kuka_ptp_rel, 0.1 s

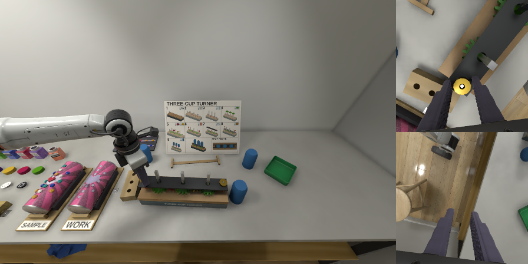R joints 131 84 -93 129 -61 116 -55, 270 -350 329, 0 0 -100, 96 28 0, 30. L joints 94 60 -103 114 -92 81 16, 409 273 114, 0 0 -100, -62 -79 0, 37. Torso joints 390. Base. Head 10 38. Camera 155 14 572, 78 13 -61, 17 -99 0

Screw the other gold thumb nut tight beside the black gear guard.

L: PTP_REL {A1 -0.50, A2 0.25, A3 0.57, A4 0.57, A5 -0.66, A6 0.12, A7 12.93}
